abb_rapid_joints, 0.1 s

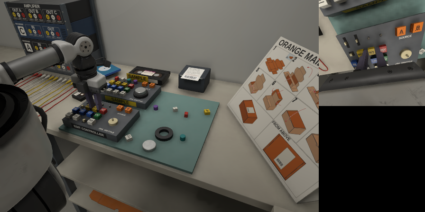R joints -91 86 86 102 93 94 -18, 630 323 48, 0 0 -100, 12 -99 0, 24. Torso joints 587. Base. Camera 227 -218 470, 69 45 -57, 52 -85 -4
MoveAbsJ [-90.6,86.1,86.3,102.3,93.0,94.5,-18.4], vmax, fine, tool0;
g_MoveTo 23.5;
Set_torso [586.7];
Set_base [0.0,0.0,0.0];

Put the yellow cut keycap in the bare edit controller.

MoveAbsJ [-87.0,87.1,85.2,102.9,91.7,95.3,-24.5], vmax, fine, tool0;
g_MoveTo 28.5;
